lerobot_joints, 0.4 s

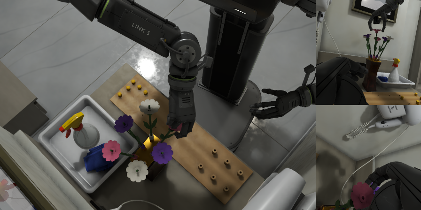R joints 110 14 -113 120 53 -64 66, 444 50 1105, 26 -24 -94, 68 74 0, 48, tips 15 10 105, 18 70 106, 3 69 106, -8 34 55, -18 33 50. L joints -55 13 21 115 122 -61 -61, 196 201 925, 15 -87 -47, -91 6 -40, 81, tips 13 11 103, 17 -89 104, 3 -90 106, -11 -90 102, -24 -88 86. Torso joints 836. Base. Camera 687 201 1912, -29 -25 -92, -52 85 -6
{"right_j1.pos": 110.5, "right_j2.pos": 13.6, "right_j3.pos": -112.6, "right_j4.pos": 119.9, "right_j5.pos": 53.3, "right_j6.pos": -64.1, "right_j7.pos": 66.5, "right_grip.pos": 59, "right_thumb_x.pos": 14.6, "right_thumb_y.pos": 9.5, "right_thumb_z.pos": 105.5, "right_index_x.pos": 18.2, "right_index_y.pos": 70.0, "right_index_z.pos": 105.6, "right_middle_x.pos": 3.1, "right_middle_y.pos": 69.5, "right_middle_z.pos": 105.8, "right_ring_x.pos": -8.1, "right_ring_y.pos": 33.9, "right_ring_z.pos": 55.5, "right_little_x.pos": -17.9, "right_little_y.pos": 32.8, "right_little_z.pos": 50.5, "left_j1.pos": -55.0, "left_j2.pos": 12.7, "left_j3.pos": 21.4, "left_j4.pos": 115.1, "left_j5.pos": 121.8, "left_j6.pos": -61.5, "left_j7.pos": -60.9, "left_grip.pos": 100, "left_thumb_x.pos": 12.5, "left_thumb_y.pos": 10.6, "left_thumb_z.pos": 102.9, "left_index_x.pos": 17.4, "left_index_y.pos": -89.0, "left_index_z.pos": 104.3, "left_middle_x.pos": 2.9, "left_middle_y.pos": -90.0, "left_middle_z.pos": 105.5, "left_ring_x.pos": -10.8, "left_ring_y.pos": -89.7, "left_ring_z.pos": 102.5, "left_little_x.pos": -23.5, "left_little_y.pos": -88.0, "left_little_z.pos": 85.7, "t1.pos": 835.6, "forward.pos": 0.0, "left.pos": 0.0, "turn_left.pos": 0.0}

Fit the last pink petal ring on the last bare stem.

{"right_j1.pos": 110.0, "right_j2.pos": 13.7, "right_j3.pos": -113.0, "right_j4.pos": 119.9, "right_j5.pos": 52.5, "right_j6.pos": -63.9, "right_j7.pos": 66.7, "right_grip.pos": 41, "right_thumb_x.pos": 14.2, "right_thumb_y.pos": 11.8, "right_thumb_z.pos": 105.5, "right_index_x.pos": 18.3, "right_index_y.pos": 69.3, "right_index_z.pos": 105.5, "right_middle_x.pos": 3.2, "right_middle_y.pos": 68.7, "right_middle_z.pos": 105.6, "right_ring_x.pos": -8.1, "right_ring_y.pos": 33.5, "right_ring_z.pos": 54.9, "right_little_x.pos": -17.7, "right_little_y.pos": 32.8, "right_little_z.pos": 50.6, "left_j1.pos": -55.0, "left_j2.pos": 12.7, "left_j3.pos": 21.4, "left_j4.pos": 115.1, "left_j5.pos": 121.8, "left_j6.pos": -61.5, "left_j7.pos": -60.9, "left_grip.pos": 100, "left_thumb_x.pos": 12.6, "left_thumb_y.pos": 11.3, "left_thumb_z.pos": 102.8, "left_index_x.pos": 17.3, "left_index_y.pos": -89.2, "left_index_z.pos": 104.2, "left_middle_x.pos": 2.9, "left_middle_y.pos": -90.2, "left_middle_z.pos": 105.5, "left_ring_x.pos": -10.7, "left_ring_y.pos": -89.7, "left_ring_z.pos": 102.5, "left_little_x.pos": -23.6, "left_little_y.pos": -87.9, "left_little_z.pos": 85.9, "t1.pos": 835.6, "forward.pos": -0.2, "left.pos": -0.2, "turn_left.pos": 0.0}
